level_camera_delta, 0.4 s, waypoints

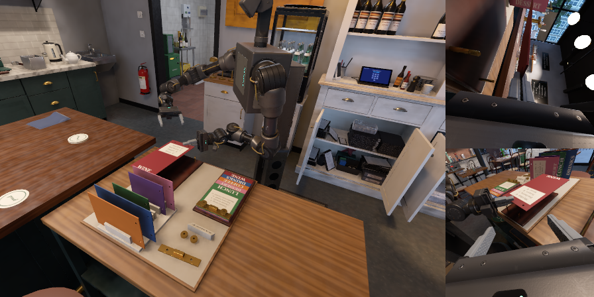R -259 542 1127, 35 35 -87, -92 -4 -39, 110. L -161 586 969, -89 5 -46, -7 -100 3, 2. Base. Camera 1546, 3 52 85, 100 -6 0

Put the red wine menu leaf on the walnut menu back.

R500500500 L534538499510493504498 B500500500
